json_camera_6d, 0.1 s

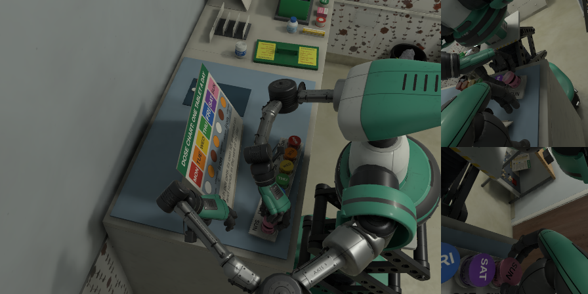R 151 213 1226, -20 74 65, 73 55 -40, 37, tips 15 20 124, 24 72 125, 6 72 125, -10 43 56, -21 42 51. L -12 226 1149, -1 61 79, -96 22 -18, 50, tips 15 -14 124, 24 -79 125, 6 -79 125, -10 -40 66, -22 -39 59. Base. Camera 1172, 2 -61 -79
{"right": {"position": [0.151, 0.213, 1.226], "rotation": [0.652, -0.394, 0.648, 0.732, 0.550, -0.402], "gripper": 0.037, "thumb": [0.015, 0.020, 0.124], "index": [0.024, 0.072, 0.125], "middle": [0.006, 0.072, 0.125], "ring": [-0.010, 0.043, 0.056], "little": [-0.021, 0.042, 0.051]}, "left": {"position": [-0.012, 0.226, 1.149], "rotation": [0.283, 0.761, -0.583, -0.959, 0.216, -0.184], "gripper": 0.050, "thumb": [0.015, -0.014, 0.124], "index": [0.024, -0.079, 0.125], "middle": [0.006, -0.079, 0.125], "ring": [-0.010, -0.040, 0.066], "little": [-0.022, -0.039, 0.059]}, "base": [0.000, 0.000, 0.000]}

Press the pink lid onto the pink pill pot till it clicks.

{"right": {"position": [0.148, 0.216, 1.225], "rotation": [0.651, -0.394, 0.649, 0.732, 0.550, -0.402], "gripper": 0.022, "thumb": [0.015, 0.031, 0.122], "index": [0.023, 0.067, 0.124], "middle": [0.006, 0.066, 0.124], "ring": [-0.010, 0.043, 0.056], "little": [-0.021, 0.042, 0.051]}, "left": {"position": [-0.012, 0.226, 1.149], "rotation": [0.283, 0.761, -0.583, -0.959, 0.216, -0.184], "gripper": 0.050, "thumb": [0.015, -0.014, 0.124], "index": [0.024, -0.079, 0.125], "middle": [0.006, -0.079, 0.125], "ring": [-0.010, -0.040, 0.066], "little": [-0.021, -0.039, 0.059]}, "base": [0.000, 0.000, 0.000]}
